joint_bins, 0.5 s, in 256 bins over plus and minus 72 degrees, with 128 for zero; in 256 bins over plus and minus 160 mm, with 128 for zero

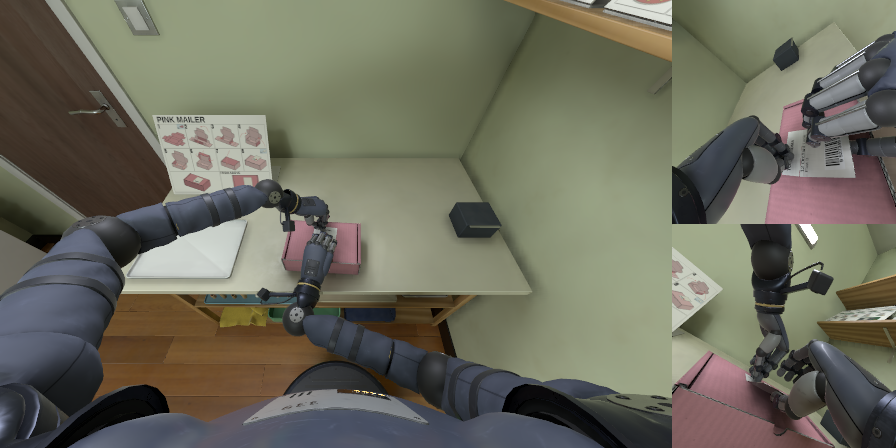R joints 14 -1 -69 86 -80 -83 90, 486 47 890, 81 -19 -56, 54 -14 83, 24, tips 15 26 124, 21 64 125, 4 65 126, -12 65 121, -28 67 109. L joints 66 34 -89 83 90 -36 -28, 566 51 867, 4 -9 -100, -38 92 -10, 0, tips 13 -46 122, 21 -50 125, 3 -48 124, -13 -51 122, -28 -53 109. Torso joints 745. Base. Head 0 52. Camera 123 0 1449, 62 0 -79, 0 -100 0

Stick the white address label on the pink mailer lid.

123 128 126 134 127 125 124 52 128 131 128 128 128 128 128 128 128 128 128 128 128 128 128 128 128 128 128 128 128 128 0 126 138 131 129 123 131 128 124 130 128 128 128 128 128 128 128 128 128 128 128 128
